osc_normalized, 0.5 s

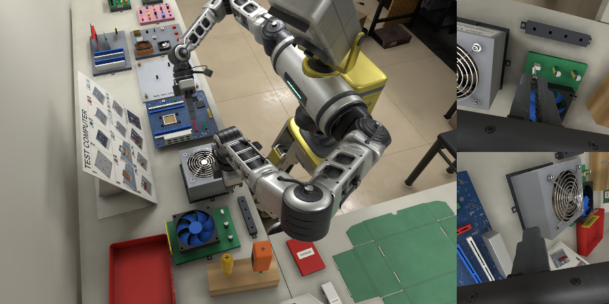R 345 -224 145, 7 70 -71, 8 70 71, 0. L 340 86 153, 1 -1 -100, 11 99 -1, 8. Base. Camera 533 565 996, -23 -56 -80, -92 38 -1

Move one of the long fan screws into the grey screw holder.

[0.000, 0.000, 0.000, 0.000, 0.000, 0.000, 1.00, -0.197, 0.508, -0.234, 0.000, 0.000, 0.000, 1.00, 0.000, 0.000, 0.000]
